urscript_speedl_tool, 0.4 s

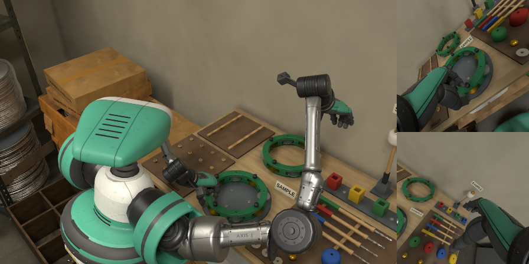R 301 690 896, 0 100 0, 74 0 67, 96, tips 15 -12 123, 21 106 124, 4 106 125, -13 107 122, -28 104 102. L -29 1026 972, 0 100 0, -80 0 -60, 13, tips 15 -27 125, 15 -67 126, 6 -43 74, -10 -40 66, -22 -39 59. Base. Camera 1107, -4 60 80, 100 6 0

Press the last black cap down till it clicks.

speedl(in_tool([0.000, 0.000, 0.000, 0.00, 0.00, 0.00]), a=5) # right
rq_move(0) # right
set_thumb([0.000, 0.000, 0.000]) # right
set_index([0.000, 0.000, 0.000]) # right
set_middle([0.000, 0.000, 0.000]) # right
set_ring([0.000, 0.000, 0.000]) # right
set_little([0.000, 0.000, 0.000]) # right
speedl(in_tool([-0.004, -0.001, 0.038, 0.00, 0.00, 0.00]), a=5) # left
rq_move(219) # left
set_thumb([0.000, 0.000, 0.000]) # left
set_index([0.000, 0.000, 0.000]) # left
set_middle([0.000, 0.000, 0.000]) # left
set_ring([0.000, 0.000, 0.000]) # left
set_little([0.000, 0.000, 0.000]) # left
set_base([0.000, 0.000, 0.000])
